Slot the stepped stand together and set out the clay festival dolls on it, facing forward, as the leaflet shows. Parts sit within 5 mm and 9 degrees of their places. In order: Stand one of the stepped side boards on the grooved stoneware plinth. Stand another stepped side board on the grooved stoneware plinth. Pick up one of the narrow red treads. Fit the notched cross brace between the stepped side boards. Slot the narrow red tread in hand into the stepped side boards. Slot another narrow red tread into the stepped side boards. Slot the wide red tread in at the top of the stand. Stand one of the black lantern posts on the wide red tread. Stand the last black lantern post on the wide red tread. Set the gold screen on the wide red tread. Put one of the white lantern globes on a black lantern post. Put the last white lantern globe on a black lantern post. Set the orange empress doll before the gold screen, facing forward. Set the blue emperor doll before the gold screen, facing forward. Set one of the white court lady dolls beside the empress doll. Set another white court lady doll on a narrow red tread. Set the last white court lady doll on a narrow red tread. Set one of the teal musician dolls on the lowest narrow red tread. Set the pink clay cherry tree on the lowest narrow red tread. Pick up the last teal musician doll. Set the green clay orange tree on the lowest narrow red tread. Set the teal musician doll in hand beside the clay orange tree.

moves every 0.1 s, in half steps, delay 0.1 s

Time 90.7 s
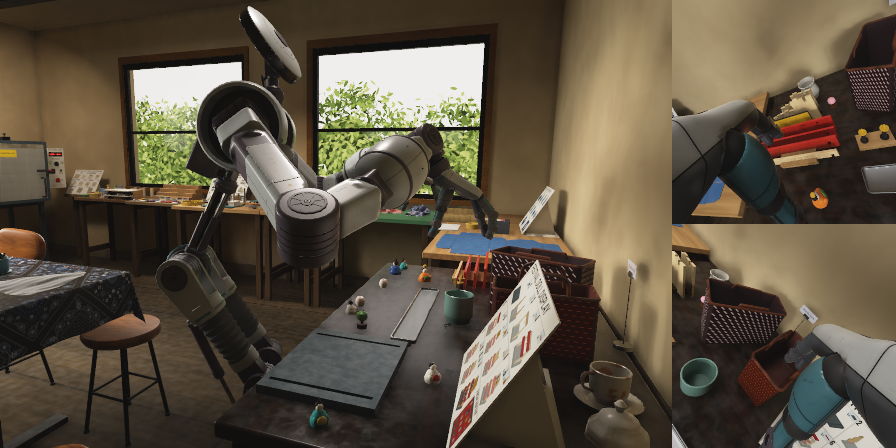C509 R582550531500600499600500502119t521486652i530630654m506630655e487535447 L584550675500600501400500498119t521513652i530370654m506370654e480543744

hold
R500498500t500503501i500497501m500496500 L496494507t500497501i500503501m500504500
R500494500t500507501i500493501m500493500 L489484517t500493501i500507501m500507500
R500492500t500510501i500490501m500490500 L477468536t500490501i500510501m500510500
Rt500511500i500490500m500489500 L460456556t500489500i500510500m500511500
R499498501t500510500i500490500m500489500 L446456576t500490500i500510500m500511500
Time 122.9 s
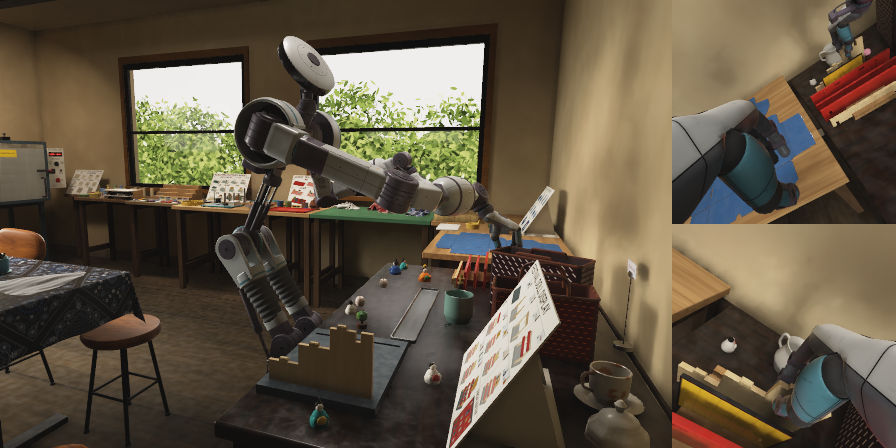C509 R665592659506600497593494464004t522544653i531568655m506569654e548530596 L606561769500600500406500535041t521472653i530411655m506412654e488552823

Rt501516495i499489496m500495498
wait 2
R500488500 L503492489t500496500i500504500m500503500
R500476500 L508484472499500499500t500493500i500507500m500507500
R501464499 L516472446499500496500t500490500i500510500m500510500
R500456500 L521470423499500496500t500499500i500501500m500501500
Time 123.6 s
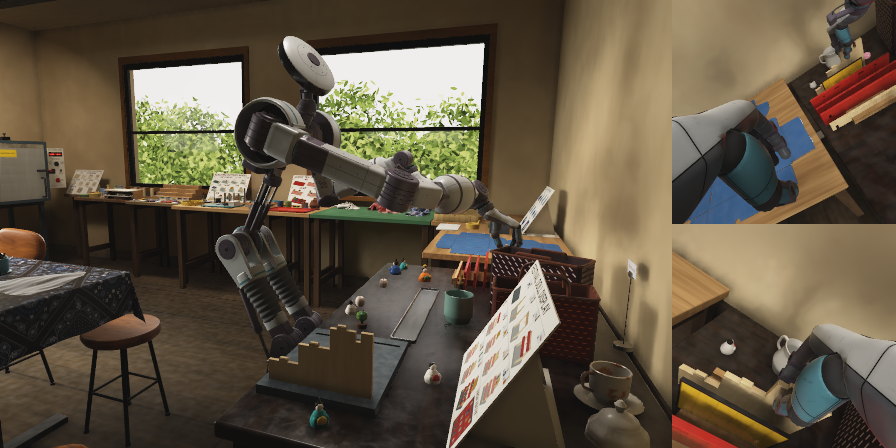C509 R665588660506600497593493464004t522544653i530568655m506569654e549528595 L608558764501600499406501535028t521466653i530418655m506418655e492550823

R500432500 L525478408497500494500t501491498i500506498m500502499
R500410500e514456486 L527496401497500494500t500499500i500502500m500502500
R499392499e515446484 L527510398498502493500t500497500i500504500m500505500
R491390497499498501500e510448479 L527518398498502493500t499499501i500502501
R462410485499492501500e492464448 L527526398496500493500t500491498i500505499m500503499
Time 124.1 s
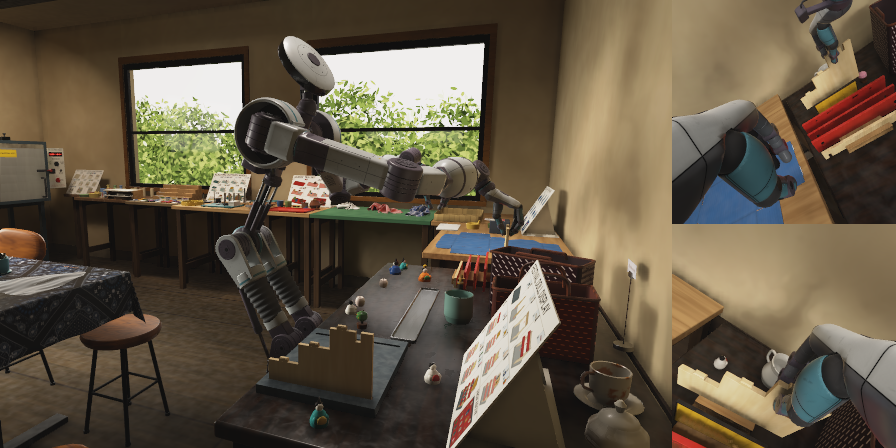C509 R665565659506600497593493465004t522544653i530568655m506569654e551518591 L616557739506600499407506535019t522462653i530423655m506423654e510545823

R430434469500484500500e472482411 L527532398496500493500t502480494i500513496m500506498
R409458453500478500500e453498388 L527536398496502493500t500501500i500501500m500499500
R403470445500474500500e442502385 L525540399496502493500t500498500i500502500m500501500
R400484442500474503500e435504387 L525546402496500493500t499511503i500494502m500498501
R403486439501474501500e427502391 L525548405497500492500i500496501
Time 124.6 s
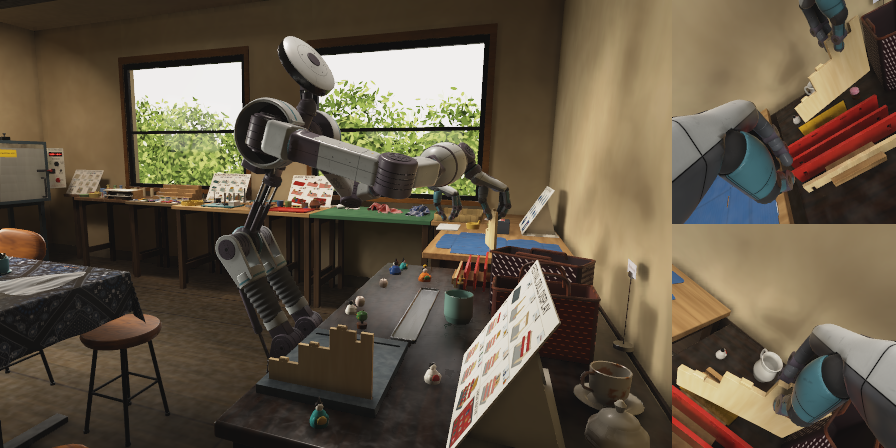C509 R640553646508600497599491485004t522544653i530568655m506569654e540516565 L624568711511599496407512535010t522456652i530427654m506425654e525554810

R403494437500474503500e420504392 L523554408498500493500
R403494431500474503500e415500398 L523554408496500493500
R404498429501474501500e408500402 L523560411496500493500
R407500427501474501500e399496405 L521562415498502493500
R410504427501474501500e394494411 L519566420498502493500
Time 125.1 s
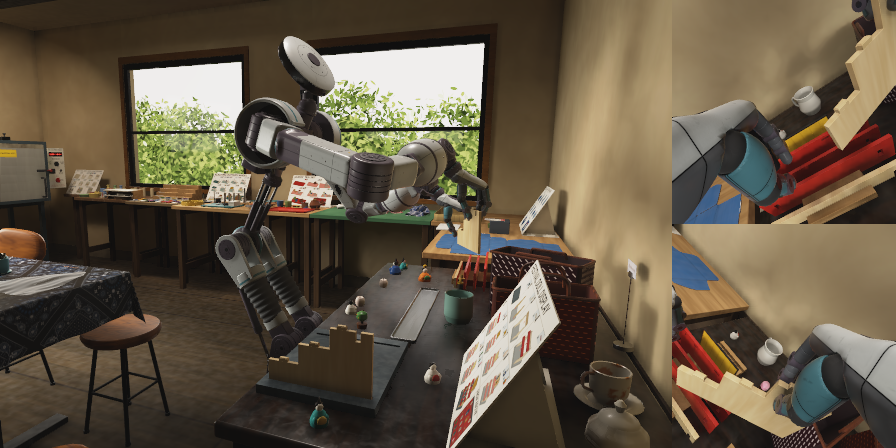C509 R619552630510600499599490506004t522544653i530568655m506569654e517516538 L630582691516599494408517535015t522460653i530424654m506424654e531570790

R410506427501474501500e390490416 L519564429498500493500
R410510424501474501500e384488421 L512554447497500494500
R411510422501474501500e380484428 L507536467
R414508422501476501500e376478436 L503516486
R414512422501476501500e372476443
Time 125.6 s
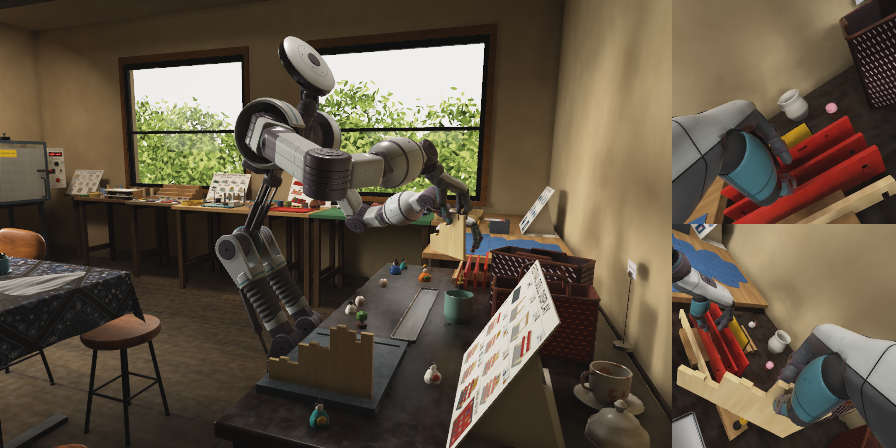C509 R594554609511599501595490530004t522544653i530568655m506569654e488512518 L633593679519598492409521535015t522460653i530424655m506424654e531577779

R415514421501474501500e370470450
R417516419501474501500
R419516416503474500500
R419518416503474500500
R419520414501474501500
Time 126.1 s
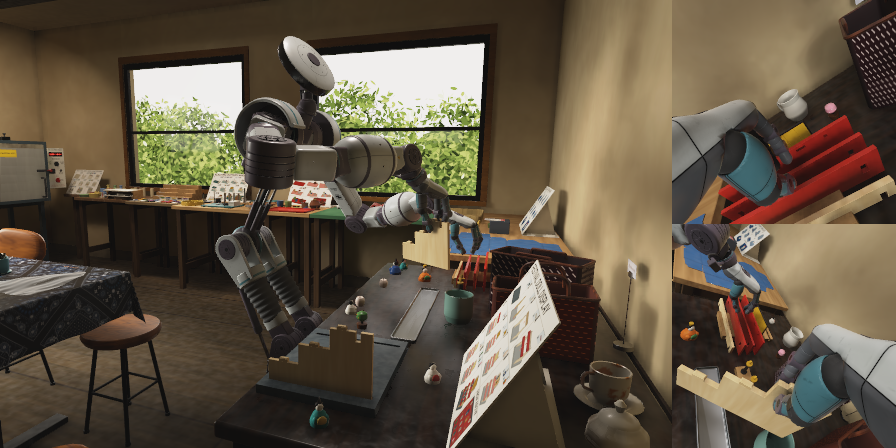C509 R573558588511599503585489552004t522544653i530568655m506569654e454505508 L633593679519598492409521535015t522460653i530424655m506424654e530577779

R421520415501474501500
R422522414503476500500
R425524414503476500500t503516495
R428526411500474500500
R428528411500474500500
